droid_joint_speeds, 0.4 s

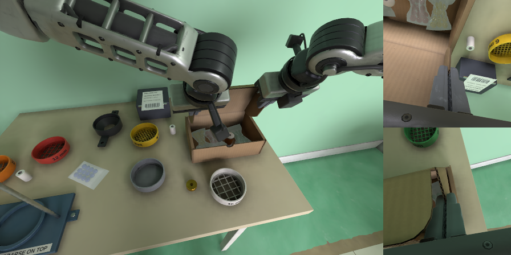R joints 117 52 -115 119 -105 62 62, 484 -186 160, 51 9 -86, 17 -98 0, 2. L joints 114 10 -107 109 75 -82 112, 448 4 160, 55 11 -83, -20 98 0, 2. Torso joints 351. Base. Head 1 45. Camera 121 2 426, 70 1 -71, 2 -100 0

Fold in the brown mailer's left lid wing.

[-0.30, 0.33, -0.13, 0.60, -1.39, -0.10, 0.83, 1.00, -0.02, -0.37, -0.30, 0.32, -0.61, -0.31, 0.84, 1.00, -0.001, 0.000, 0.000, 0.000, 0.00, 0.00]
